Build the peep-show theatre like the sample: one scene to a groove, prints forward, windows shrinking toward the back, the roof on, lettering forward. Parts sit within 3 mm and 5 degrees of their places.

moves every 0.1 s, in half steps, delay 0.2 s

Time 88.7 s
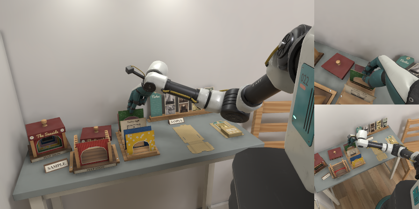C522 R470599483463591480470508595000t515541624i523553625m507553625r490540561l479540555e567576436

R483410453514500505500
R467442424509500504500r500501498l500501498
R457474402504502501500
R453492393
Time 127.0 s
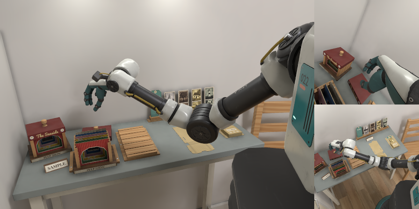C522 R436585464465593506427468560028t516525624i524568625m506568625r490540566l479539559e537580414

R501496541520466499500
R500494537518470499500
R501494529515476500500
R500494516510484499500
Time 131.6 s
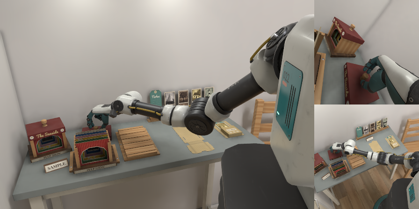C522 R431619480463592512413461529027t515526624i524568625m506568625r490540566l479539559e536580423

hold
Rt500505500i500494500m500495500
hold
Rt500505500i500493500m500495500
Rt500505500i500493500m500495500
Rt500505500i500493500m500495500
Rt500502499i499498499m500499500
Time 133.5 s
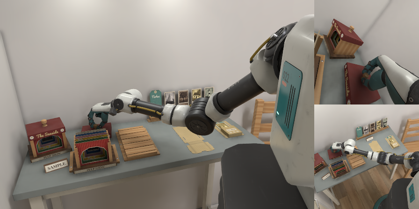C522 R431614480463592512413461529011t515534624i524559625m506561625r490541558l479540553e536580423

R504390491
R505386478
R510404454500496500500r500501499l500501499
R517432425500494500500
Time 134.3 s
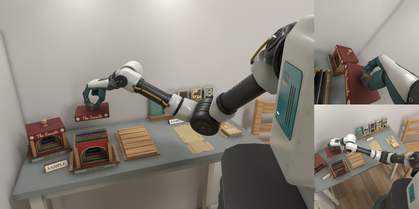C522 R435586462462592511411461524011t515534624i524559625m506561625r490542556l478542551e542584423

R523498391500490500500
R522502397500492500500
R518508419500494500500
R512518451
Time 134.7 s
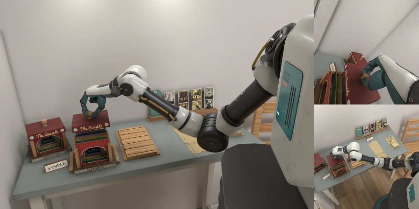C522 R439587441461592509410460519011t515534624i524559625m506561625r490542556l478542551e545592410

R505518480
hold
hold
hold
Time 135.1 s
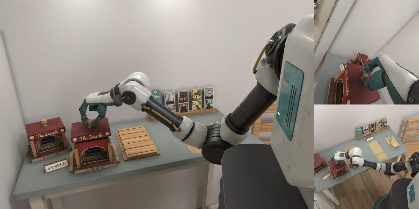C522 R440590434461592508410460518011t515534624i524559625m506561625r490542556l478542551e546595405

hold
R501496498
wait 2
R501506496502498501500
R498516492505496503500
R497520490507496502500
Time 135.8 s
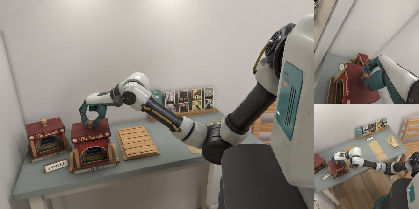C522 R440590434461592508410460518011t515534624i524559625m506561625r490542556l478542551e547595405

R497516490506498498500
R500512494
R501508496502500499500
R501504498
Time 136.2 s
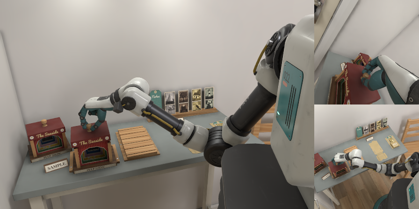C522 R440594433461591511410460514011t515534624i524559625m506561625r490542556l478542551e547596402

R501502498
R504500499
R506498498
R506496500
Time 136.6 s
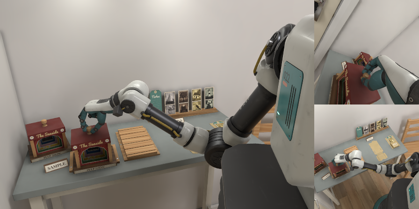C522 R439596433461591511410459514011t515534624i524559625m506561625r490542556l478542551e548596402

R506494500
R506496498499500504500
R505498497498500507500
R506500498498500507500
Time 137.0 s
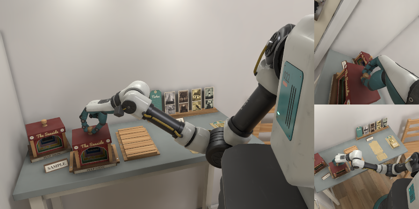C522 R440596434460591511410459514011t515534624i524559625m506561625r490542556l478542551e549597403

R504498499498500507500
R502498501
R501498502t501514496r500501500
R499498502
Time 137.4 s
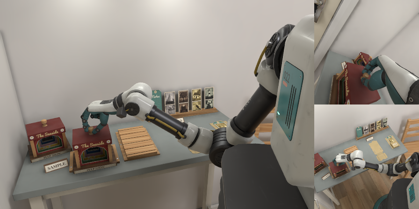C522 R441596434456589509412455515011t515534624i524559625m506561625r490542556l478542551e552597404

R499498502498500501500
R501498502498500499500
R501500502496500499500
R500502500496500499500
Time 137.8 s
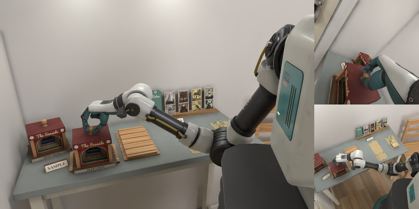C522 R440597435456589508412455515011t515534624i524559625m506561625r490543556l478542551e552597405

R500502500494500500500
R501500498
hold
hold
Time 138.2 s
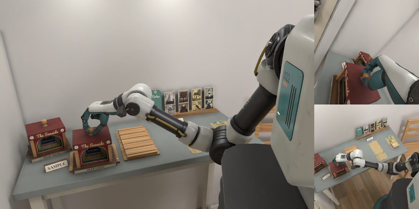C522 R440598435457590506412456517011t515534624i524559625m506561625r490543556l478542551e552597406

R501496498
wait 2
Rt500507498i500496499m500497499
Rt499500500i500499500m500499500
Rt500498500i500502500m500502500
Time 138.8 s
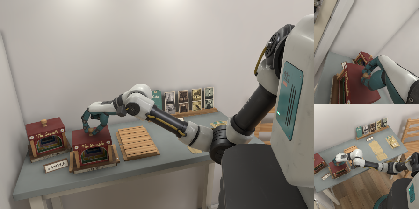C522 R440598435457590505412457517011t515534624i524559625m506561625r490543556l478542551e552597406

Rt500496500i500504500m500504500
Rt500489500i500511500m500511500r500499502l500499501
Rt500487500i500512500m500510500r500500504l501497503
Rt500486500m500505500r500499503l500499504
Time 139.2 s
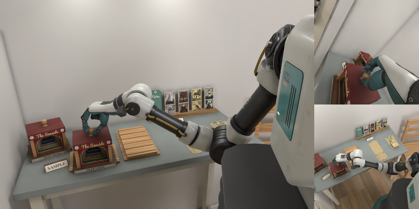C522 R440598435457590505412456517017t515532624i524562626m506565625r490543556l478542551e552597406

Rt500488500i500503499m500501500r500498506l500499503
Rt500489501r500498505l500501504
Rr500499505l501499504
Rt499491501r500500502l501499504
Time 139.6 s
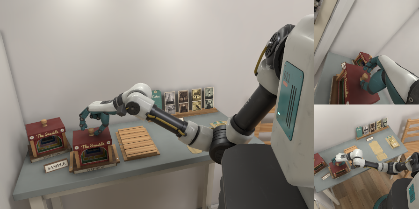C522 R440597435456590505412456517034t515523623i524572625m506572625r490541562l478540555e552596406

R501500498t499491502i500500501r500500502
R501496498r500500501
R501492498
R503482497
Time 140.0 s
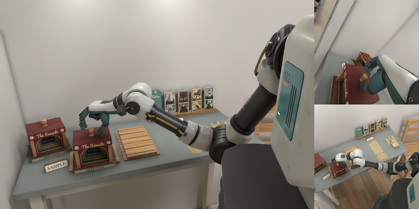C522 R440597435456590505412456517036t515521624i524572625m506572625r490540566l479539559e552596406

R503466497t500495501
R507442494t500501500
R515424488t500506499
R525418479t500507499
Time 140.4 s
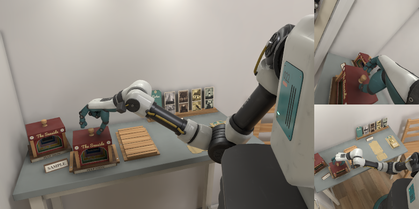C522 R440593435457590505412457517043t515514625i524572626m506572625r490540566l479539560e550595407

R531424475
R531440475
R522456482
R513476488t500501500
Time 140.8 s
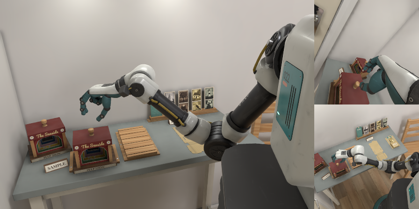C522 R445578431457590505412456517036t515521624i524572626m506572625r490540566l479539560e548594409

hold
hold
R501496498
hold
